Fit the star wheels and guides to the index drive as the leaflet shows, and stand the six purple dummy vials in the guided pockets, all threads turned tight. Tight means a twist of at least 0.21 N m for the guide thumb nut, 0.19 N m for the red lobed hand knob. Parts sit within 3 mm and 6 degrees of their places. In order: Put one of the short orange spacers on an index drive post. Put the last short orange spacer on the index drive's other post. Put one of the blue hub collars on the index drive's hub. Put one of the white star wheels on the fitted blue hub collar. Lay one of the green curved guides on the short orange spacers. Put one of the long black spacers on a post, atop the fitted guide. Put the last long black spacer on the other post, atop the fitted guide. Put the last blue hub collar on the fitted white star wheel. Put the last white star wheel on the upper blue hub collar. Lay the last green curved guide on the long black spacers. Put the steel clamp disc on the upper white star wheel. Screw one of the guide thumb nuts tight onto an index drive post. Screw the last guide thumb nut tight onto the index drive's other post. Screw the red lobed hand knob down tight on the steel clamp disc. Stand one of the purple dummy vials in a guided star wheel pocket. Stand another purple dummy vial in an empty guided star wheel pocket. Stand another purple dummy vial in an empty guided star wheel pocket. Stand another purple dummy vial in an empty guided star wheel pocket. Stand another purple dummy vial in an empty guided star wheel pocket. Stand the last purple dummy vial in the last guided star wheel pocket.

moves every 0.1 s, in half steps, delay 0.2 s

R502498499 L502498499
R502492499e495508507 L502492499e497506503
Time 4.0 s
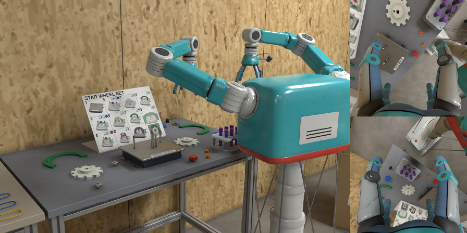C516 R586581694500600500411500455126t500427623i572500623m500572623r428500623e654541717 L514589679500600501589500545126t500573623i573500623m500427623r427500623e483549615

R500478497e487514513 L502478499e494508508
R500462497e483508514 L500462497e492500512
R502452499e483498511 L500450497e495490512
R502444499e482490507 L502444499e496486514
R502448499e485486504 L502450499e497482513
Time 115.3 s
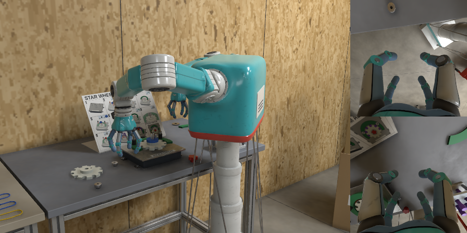C516 R501630726499600500588500453060t500463623i536500623m500537623r464500623e551566778 L454620564500600500525500597066t500540623i539500623m500461623r460500623e487544504

L459520547500496500500
L450526560500494500500
L445528570500494500500
L438530575501494502500
L437532576501494502500
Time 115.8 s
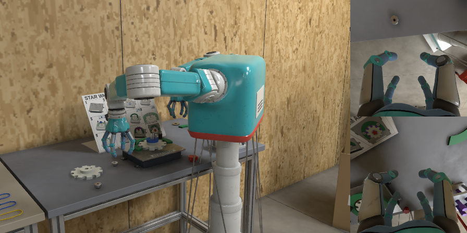C516 R501630726499600500588501453060t500463623i536500623m500537623r464500623e551566778 L442626577500600500521500598066t500540623i539500623m500461623r460500623e470556513

L438530575500494500500
L441530575500494500500e442538577
L439532576501494502500
L438532575501494502500
L438532575
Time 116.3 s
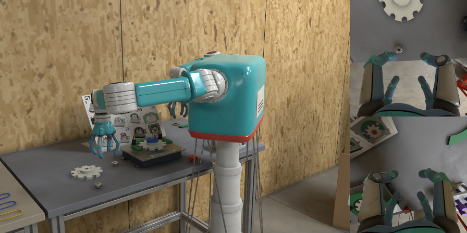C516 R501630726499600500588501453060t500463623i536500623m500537623r464500623e551566778 L425635598501600500515500599066t500540623i539500623m500461623r460500623e453568533

L440530574501496502500
L440530574501494502500
L444534569499494503500
L454536558499496503500
L472534534501498502500
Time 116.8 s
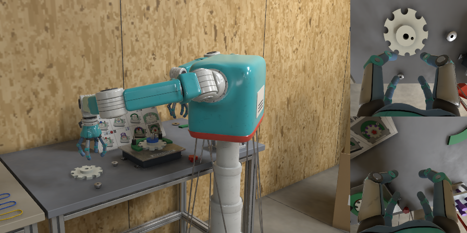C516 R501630726499600500588500453060t500463623i536500623m500537623r464500623e551566778 L410644616501600500511500599066t500540623i539500623m500461623r460500623e445578557

L491528513
L500518500
L502506499
L503500501
hold
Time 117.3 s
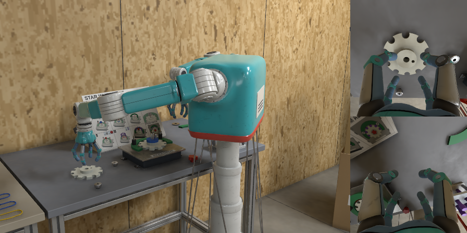C516 R501630725499600500588500453060t500463623i536500623m500537623r464500623e551566778 L404651623500600500510500600066t500540623i539500623m500461623r460500623e445582565

L502498499
hold
hold
hold
L498508497500494500500
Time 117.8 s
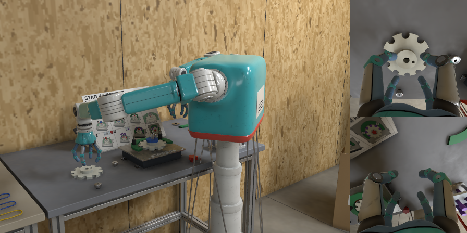C516 R501630726499600500588500453060t500463623i536500623m500537623r464500623e551566778 L404652623500600500510500600066t500540623i539500623m500461623r460500623e445582565

L494520494500490500500
L495532496500490500500
L496538498500492500500
L499530498
L500518500t500495500i496500500m500504500r504500500
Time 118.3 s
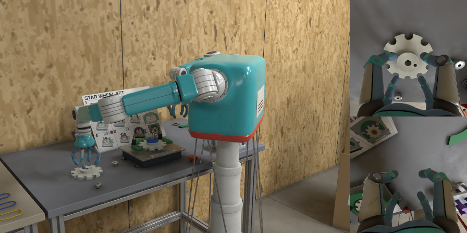C516 R501630726499600500588500453060t500463623i536500623m500537623r464500623e551566778 L403659622500600500503500600066t500540623i539500623m500461623r460500623e446586567

L502508499i495500500m500505500r505500500
L502504499t500494500i495500500m500505500r505500500
Lt500494500i495500500m500505500r505500500
Li495500500m500505500r505500500
Lt500497499i496500499m500504499r504500499
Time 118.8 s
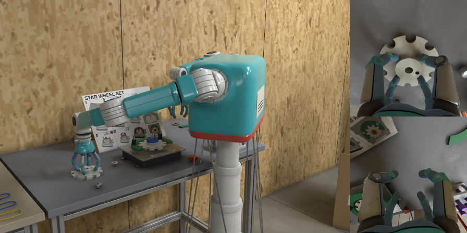C516 R501630726499600500588500453060t500463623i536500623m500537623r464500623e551566778 L402662622500600500502500600056t500534624i535500623m500465623r464500623e446587568

Lt500490496i487500496m500515495r515500495
L502496499t500483494i479500492m500524491r524500491
L502482499t500483494i479500492r524500491
L502464499i479500492m500524491r524500491
L501440502i480500493m500523491r523500492
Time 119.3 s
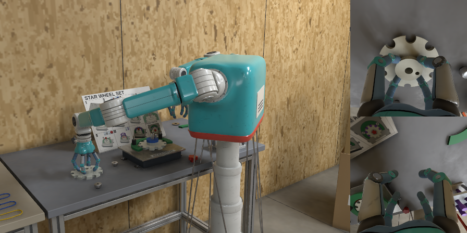C516 R501630726500600500588500453060t500463623i536500623m500537623r464500623e551566778 L403662622500600500502500600049t500531623i530500622m500468622r467500622e446587568

L505420504t500485494i481500493m500522492r522500492
L521412515500498500500t500486495i482500494m500521493r521500493
L540416526500494500500i483500494r520500493
L562434539500492500500m499520493
L576454549500492500500m499520493
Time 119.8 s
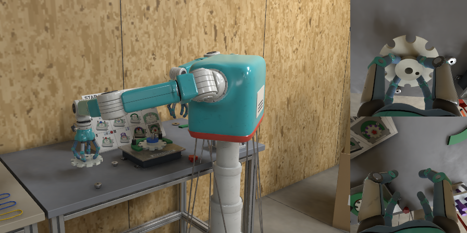C516 R501630726500600500588500453060t500463623i536500623m500537623r464500623e551566778 L406644624500600500501500600049t500531623i530500622m500468623r468500622e444577564

L582466555499492498500
L585468555499492498500
L585468555500492500500
L584468553500490500500
L585470552499490498500
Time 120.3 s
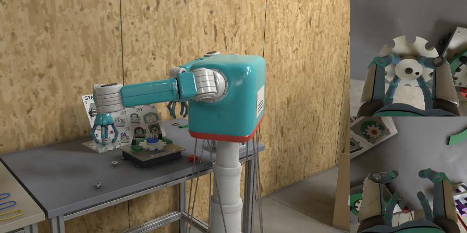C516 R501630726500600500588500453060t500463623i536500623m500537623r464500623e551566778 L427634638500600500494500600049t500531623i530500622m500468623r468500622e443574569

L584468553499490498500
L585468555500492500500
L586468554500492500500m499520493
L586470554502490499500m499520493
L584470553502490499500m499520493
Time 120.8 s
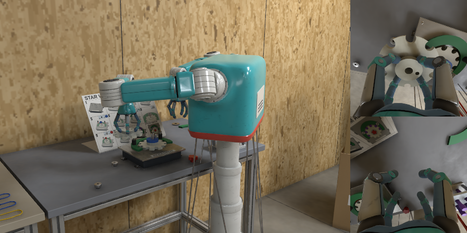C516 R501630726500600500588500453060t500463623i536500623m500537623r464500623e551566778 L452625654500600499484501599049t500531623i530500622m500468623r468500622e444571583

L580474551499492498500m498520493
L571482545500494500500m498520493
L546500528500496500500m498520493
L520516509m498520492
L504516500m498520492
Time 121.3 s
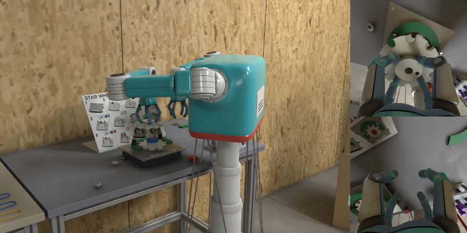C516 R501630726499600500588500453060t500463623i536500623m500537623r464500623e551566778 L470621666501600500478500597049t500531623i530500622m500468623r468500622e447570598

L502506499m498520492
L503500501m498520493
Lm498521493
Lm498521493r521500493
Lm498521493
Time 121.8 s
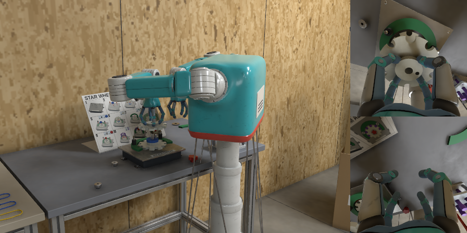C516 R501630726499600500588500453060t500463623i536500623m500537623r464500623e551566778 L471624667501600500477501597049t500531623i530500622m500468622r468500622e448572598

Lm498521492
Lm498521492
L502498499m498521493r520500493
L499508498501498502500m498521493
L499518498m497521493
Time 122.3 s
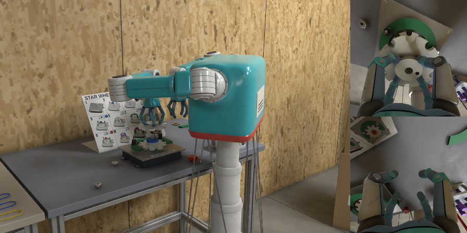C516 R501630726500600500588500453060t500463623i536500623m500537623r464500623e551566778 L471624667501600500477501597049t500531623i530500622m500468622r468500622e448572598

L501524497501498502500m497521492
L501526497m497521492
L502524499m497521492
L502520499m497521492
L502510499m497521492
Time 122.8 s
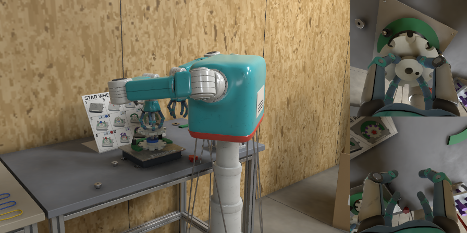C516 R501630726500600500588500453060t500463623i536500623m500537623r464500623e551566778 L471631666500600500476500597049t500531623i530500622m500468622r468500622e448576598

Lm497521492
Lm497521492
Lm497521492
L502498499m497521492
L502508499m497521492
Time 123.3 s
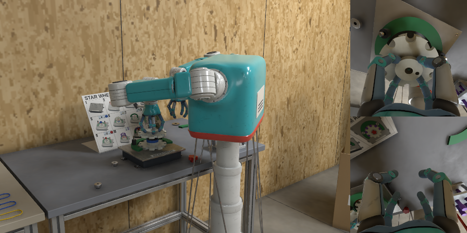C516 R501630726500600500588500453060t500463623i536500623m500537623r464500623e551566778 L471633666500600500476500597049t500531623i530500622m500468622r468500622e448577597

L502518499m497521492
L503518501m497521492
L503514501t500490496i487500496m497516495r516500495
L502508499t500496499i495500499m499506499r505500499
L502502499t500501500i501500500m500499500r499500500
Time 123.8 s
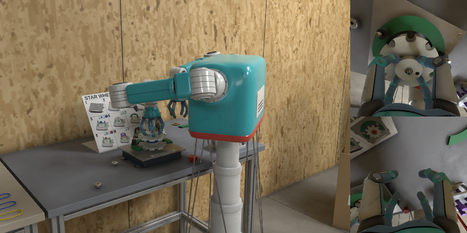C516 R501630726500600500588500453060t500463623i536500623m500537623r464500623e551566778 L471638666500600500476500597050t500531623i530500622m500468622r467500622e449579598

Lt500502500i502500500m500498500r498500500
Lt500503500i503500500m500497500r497500500
L502498499t500504500i504500500m500496500r496500500
Lt500505500i505500500m500495500r496500500
Li505500500m500497500
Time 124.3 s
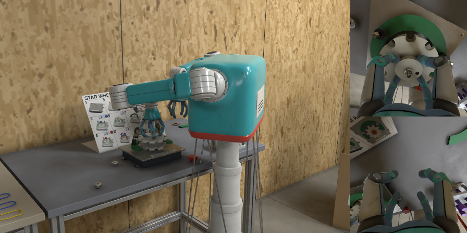C516 R501630726499600500588500453060t500463623i536500623m500537623r464500623e551566778 L471638666500600500476500597056t500534623i533500623m500465623r464500623e449579598

R503498501500502500500 L502496499t500503500m500498500
R507500507500516500500 L500482500
R512502516500534500500 L500464496
R518506529500558500500 L496452479500496500500
R525508539500576500500 L492448458500494500500t500496500i496500500m500504500r504500500
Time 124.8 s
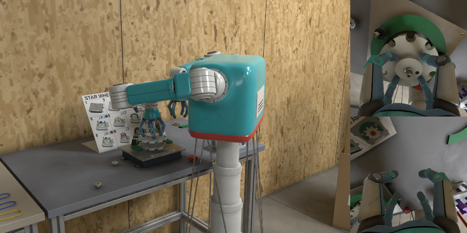C516 R502631727500600500584500445060t500463623i536500623m500537623r464500623e553566778 L471636666500600500476500597064t500539623i538500622m500461623r461500623e448577597

R528510544501588502500 L485464431500490500500t500488500i489500500m500512500r512500500
R529512546501592502500 L477484412500486500500i489500500
R529512546500594500500 L477494404500484500500t500497500i498500500m500502500r502500500
R529512546500594500500 L477496404500486500500t500494499i491500498m500509498r509500498
R530512547500594500500 L478496405497486499500t500497500i498500500m500503500r503500500
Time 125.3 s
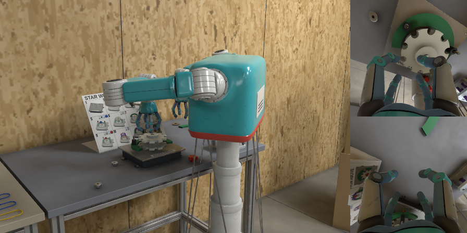C516 R508634738499600500523500403060t500463623i536500623m500537623r464500623e567563780 L466628650500600501467499594045t500529623i530500623m500471623r471500623e444573578

R530510547500594500500 L478496405497486499500i497500501r504500501
R530510547500594500500 L477496404500486500500t500496499i495500499m500506499r505500499
R529512546500592500500 L477496404500484500500t500488495i483500493m500517493r517500493
R529512546500592500500 L477494404498484501500t500498499i497500499m500503499r504500499
R530512547500594500500 L476494406497486499500t500504502i504500502m500494502r495500502
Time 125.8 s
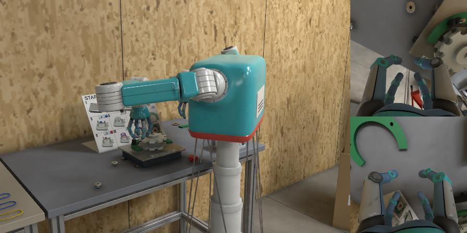C516 R517638752500600500432500427060t500463623i536500623m500537623r464500623e579558780 L459627621500600501453499588028t500522621i521500621m500480621r479500621e446571550

R530512547502594499500 L478496412499488498500i509500504m500490504
R530512547502594499500 L482502419500488500500
R529512546501594502500 L488512448
R530512547501594502500 L496520479
R528512548500592500500 L500514496498498501500
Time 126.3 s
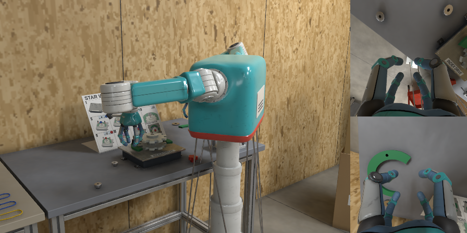C516 R524642765500600500400500507060t500463623i536500623m500537623r464500623e587553778 L454628600500600500443500583037t500525623i525500623m500475623r475500623e456566528

R527512547500592500500 L499504498
R529512546502594499500 L500498500500500500500
R532512546502594499500 L502498499
R530512547501594502500
R527512547501592502500
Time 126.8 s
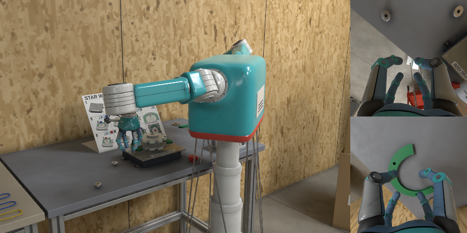C516 R532646778500600500442500581060t500463623i536500623m500537623r464500623e591550776 L453630599500600500443500582038t500525623i526500623m500474623r475500623e456567527

R528516544502588499500
R525522539502580499500
R516526525500552500500
R508526512501522502500
R504518502500506500500
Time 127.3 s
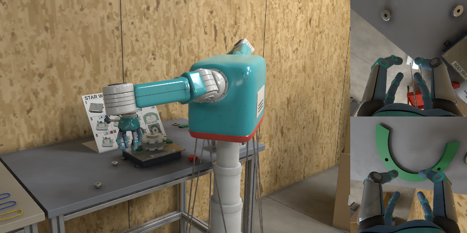C516 R538651789500600500509500600060t500463623i536500623m500537623r464500623e592551776 L453630599500600500443500582038t500525623i526500623m500474623r475500623e456567527

R502508499500502500500
hold
hold
R500498500
hold
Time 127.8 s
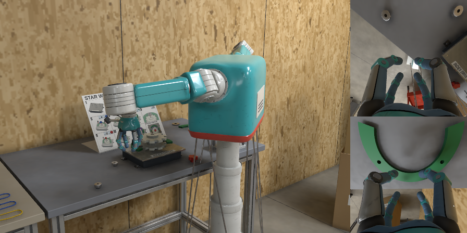C516 R539655789500600500515500599060t500463623i536500623m500537623r464500623e591553777 L453630599500600500443500582038t500525623i526500623m500474623r475500623e456567527

hold
hold
R498508501e492504503
R498522504e483514506
R498534504e485522507
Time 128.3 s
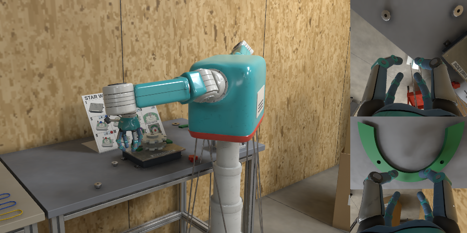C516 R538655790500600500515500599060t500463623i536500623m500537623r464500623e591554777 L453630599500600500443500582038t500525623i526500623m500474623r475500623e456567527

R499540503e490528506
R501532502
R500518500t500504500i496500500m500496500r504500500
R502510499t500512500i489500500m500488500r512500500
R502504499t500508498i488500497m500488497r512500497
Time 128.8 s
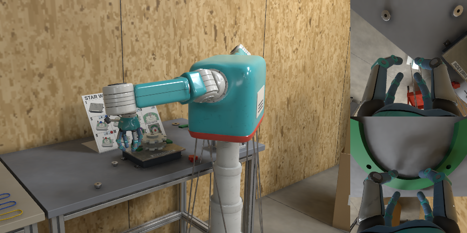C516 R538665790500600500515500599059t500464623i536500623m500536623r464500623e588560778 L453630599500600500443500582038t500525623i526500623m500474623r475500623e456567527

Rt500519493i472500489m500472489r528500489
Rt500528485i461500476m500461476r539500476
Rt500529484i461500473m500460473r540500473
Ri462500474
R500494500
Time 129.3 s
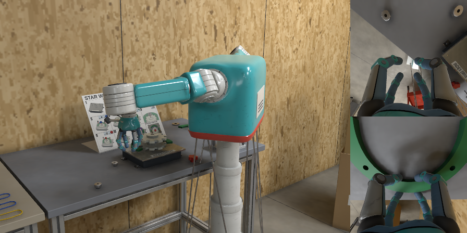C516 R538666790500600500515500599037t500476621i525500621m500526622r474500622e587560778 L453630599500600500443500582038t500525623i526500623m500474623r475500623e456567527

R500482500
R498466497500498500500
R484454479500490500500
R468450457500482500500
R452456436501472502500
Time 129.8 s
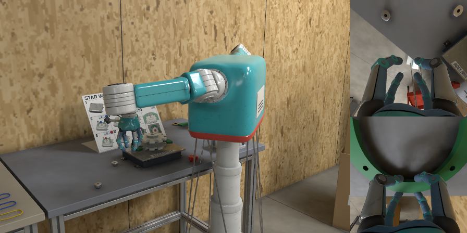C516 R536660788500600500512500599036t500477621i524500621m500526622r474500622e588557778 L454630599500600500443500582038t500525623i526500623m500474623r475500623e456567527

R442468421500466500500
R436474415500464500500
R436474415500464500500
R436474415498466501500
R438474414498466501500
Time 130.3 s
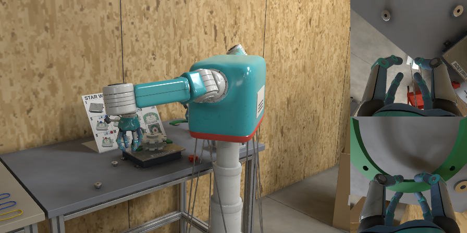C516 R519651765500600501478499597036t500477621i524500621m500526622r474500622e582560779 L453630599500600500443500582038t500525623i526500623m500474623r475500623e456567527

R438474414498464501500
R438474414500464500500e422532500
R436474415500464500500
R436474415500464500500
R439474415500464500500
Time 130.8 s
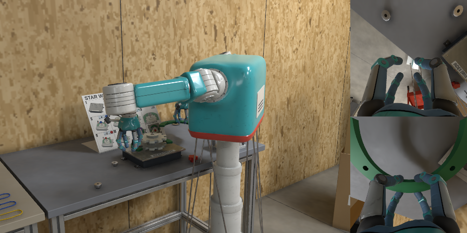C516 R504645744500600501449500586036t500477621i524500621m500526622r474500622e563569780 L453630599500600500443500582038t500525623i526500623m500474623r475500623e456567527

R438472414498464501500
R438472414498464501500
R438474414500466500500
R439474415500466500500e403508452
R439474415500464500500e407500447
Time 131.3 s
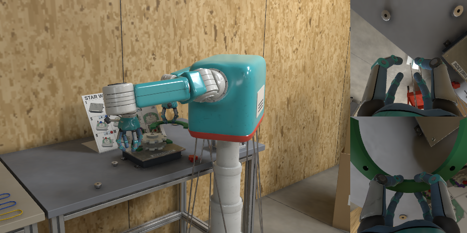C516 R485637719500600501421500562036t500477621i524500621m500526622r474500622e537576772 L453630599500600500443500582038t500525623i526500623m500474623r475500623e456567527

R438472414500464500500e409496439
R438472414498464501500
R439474415498464501500
R439474415500464500500
R442476416500466500500
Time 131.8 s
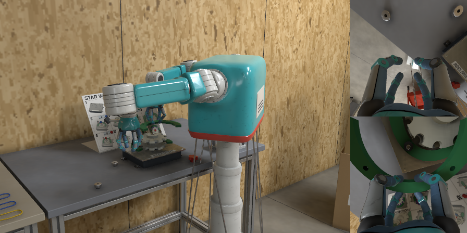C516 R469632698500600500406500535036t500477621i524500621m500526622r474500622e514575755 L453630599500600500443500582038t500525623i526500623m500474623r475500623e456567527

R448484426501470502500
R468502454499480503500
R488518481498492501500
R498516497
R501506497
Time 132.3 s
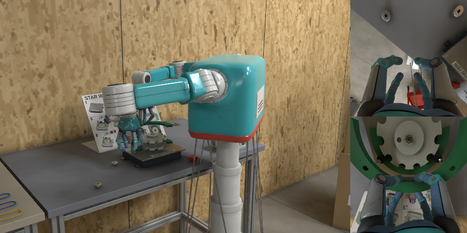C516 R458631682500600501401500513036t500477621i524500621m500526622r474500622e502575740 L453630599500600500443500582038t500525623i526500623m500474623r475500623e456567527

R501500497
hold
R503498501500498500500
hold
hold
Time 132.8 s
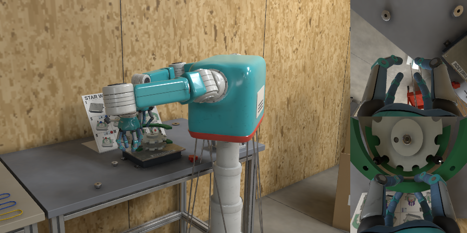C516 R458632682500600501401500512036t500477621i524500621m500526622r474500622e502576740 L453630599500600500443500582038t500525623i526500623m500474623r475500623e456567527

hold
R503510501
R504522502
R504524500
R502520499
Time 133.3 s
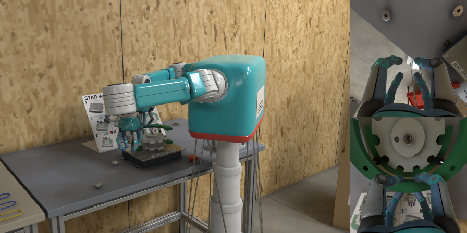C516 R458636682500600501401500512036t500477621i524500621m500526622r474500622e503578740 L453630599500600500443500582038t500525623i526500623m500474623r475500623e456567527

R502512499
hold
hold
R502504499
R502512499t500524486i463500475m500461474r539500474
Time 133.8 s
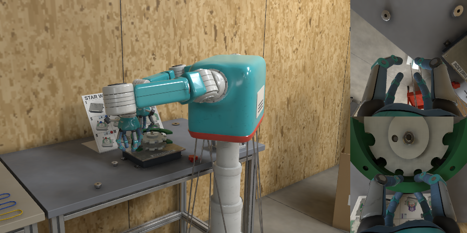C516 R458638682500600501401500512036t500477621i524500621m500526622r474500622e503579740 L453630599500600500443500582038t500525623i526500623m500474623r475500623e456567527

R502510499t500517491i471500484m500469483r531500483
R502504499t500502499i491500497m500489496r511500496
Rt500491502i507500501m500505501r495500501
Rt500490503i510500502m500507502r493500502
Rt500490502i510500501m500508501r492500501
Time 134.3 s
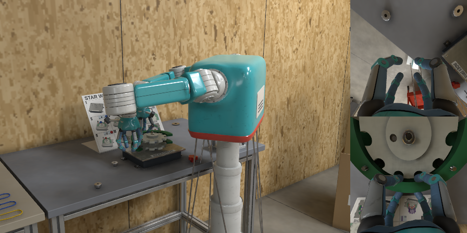C516 R458641682500600501401500512043t500472622i527500622m500529622r471500622e503581739 L453630599500600500443500582038t500525623i526500623m500474623r475500623e456567527

Rt500493501i509500501m500506501r494500501
R502494499t500493501i509500501m500502500r498500500
R502480499t500493501i509500502m500499500r501500500
R506464501t500493501i509500502
R513448517t500496501i505500501
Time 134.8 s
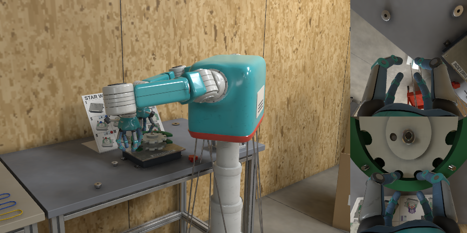C516 R458639682500600500401500512055t500466623i533500623m500535623r466500623e503580740 L453630599500600500443500582038t500525623i526500623m500474623r475500623e456567527

R522444538t500502500i498500500e519466540
R535468563500498500500t500504500i496500500e535474558
R544498581t500502499i498500499m500502500r498500500
R550512589502498499500
R550514589
